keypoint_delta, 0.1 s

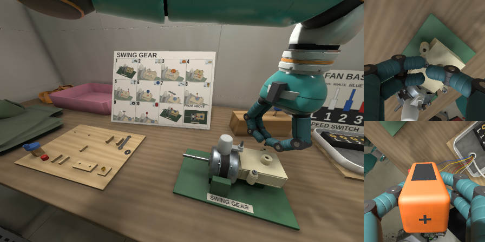R 352 -40 105, 0 100 -1, 80 0 60, 36, tips 0 -26 145, 12 26 146, -12 26 146. L 182 181 201, -1 100 0, 33 0 -94, 0, tips 0 10 130, 12 -7 131, -12 -6 130. Base. Head 5 32. Camera 287, 0 53 85, 100 0 0

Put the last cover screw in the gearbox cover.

R500499499512499510488499492t500530487i500475491m500475490 L498505499501500504504500496t500498499i500503499m500500500 B500500500 E500500
